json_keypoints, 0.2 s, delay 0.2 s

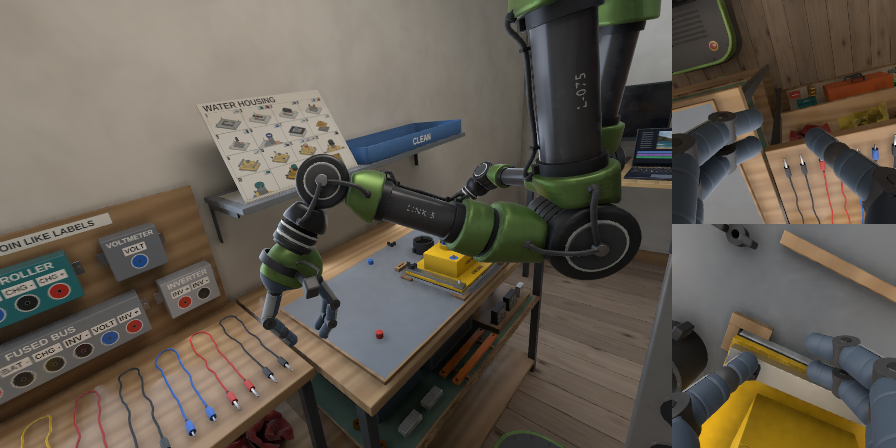R 482 -349 72, 9 4 -100, -86 -50 -9, 36, tips 0 -29 146, 12 24 146, -12 24 146. L 298 457 263, -1 1 -100, 33 94 1, 32, tips 0 25 145, 12 -24 147, -12 -24 147. Base. Camera -73 655 586, 74 -58 -35, -65 -74 -16
{"right": {"points": [471.4, -353.6, 191.4, 505.6, -335.0, 74.6, 457.8, -362.7, 69.3], "thumb": [0.0, -28.5, 145.6], "index": [11.5, 24.1, 146.3], "middle": [-11.5, 24.1, 146.1]}, "left": {"points": [299.3, 456.2, 383.4, 306.9, 481.9, 263.6, 289.9, 433.1, 263.2], "thumb": [0.0, 24.6, 145.4], "index": [11.5, -24.1, 146.8], "middle": [-11.5, -24.1, 146.7]}, "base": [0.0, 0.0, 0.000]}

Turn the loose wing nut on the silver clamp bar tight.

{"right": {"points": [467.8, -324.3, 190.5, 498.7, -306.9, 73.3, 456.7, -331.4, 68.7], "thumb": [0.0, -21.6, 144.1], "index": [11.5, 24.4, 146.4], "middle": [-11.5, 24.7, 146.1]}, "left": {"points": [298.9, 456.1, 383.5, 306.5, 481.7, 263.7, 289.6, 433.0, 263.3], "thumb": [0.0, 24.8, 145.5], "index": [11.5, -24.0, 146.9]}, "base": [-0.1, 0.0, 0.000]}
